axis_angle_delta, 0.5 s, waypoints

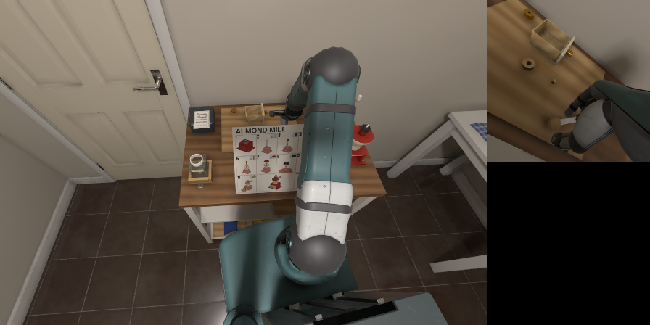R 592 -147 932, -32 10 -94, 90 -28 -34, 21, tips 16 21 124, 16 72 125, 6 43 74. Base. Head -12 58. Camera 7 159 1702, 51 -10 -85, -20 -98 0

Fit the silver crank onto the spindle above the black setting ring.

position: -0.2 0.2 -4.2; rotation: -0.09 0.83 -0.55 0.1; gripper: 2.1; thumb: 0.0 0.0 0.0; index: 0.0 0.0 0.0; middle: 0.0 0.0 0.0
head: 0.1 0.0
